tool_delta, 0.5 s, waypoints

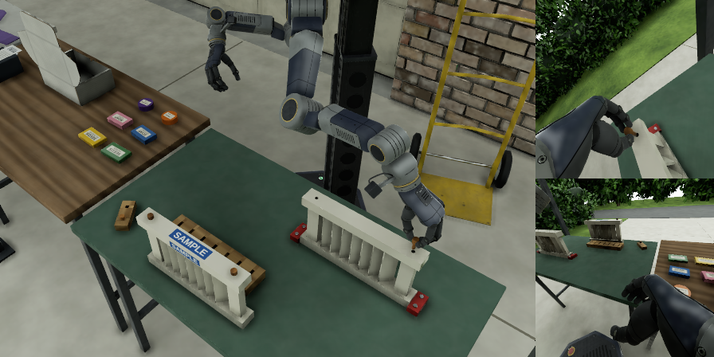R -148 980 1510, 53 76 -37, -58 1 -81, 56, tips 15 11 124, 21 82 126, 4 82 125, -12 83 122, -28 85 109. L 320 897 732, 0 100 0, -77 0 64, 8, tips 15 -34 124, 24 -58 125, 6 -57 125, -10 -43 57, -22 -41 52. Base. Camera 1109, -1 69 72, 100 2 0

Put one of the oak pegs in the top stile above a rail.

R500500500500500500501i500501500m500500500r500501500l500500500 L498500508500501500492t501496499i500502500m500503499r500501501l501500501 B500500500
